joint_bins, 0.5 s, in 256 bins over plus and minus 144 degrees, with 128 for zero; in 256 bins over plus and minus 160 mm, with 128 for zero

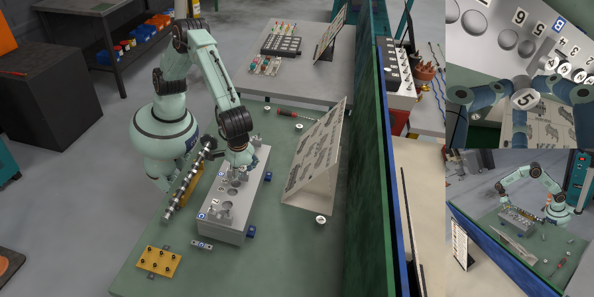R joints 46 31 78 17 77 -141, 393 -338 227, -1 27 -96, 0 96 27, 28, tips 0 -17 146, 21 12 146, -22 13 146. Torso joints 266. Base. Camera 584 -1019 945, -26 70 -66, 94 33 -2

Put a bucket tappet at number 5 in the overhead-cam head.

128 129 138 129 118 125 25 128 128 128 128 128 128 128 128 128 128 128 128 128
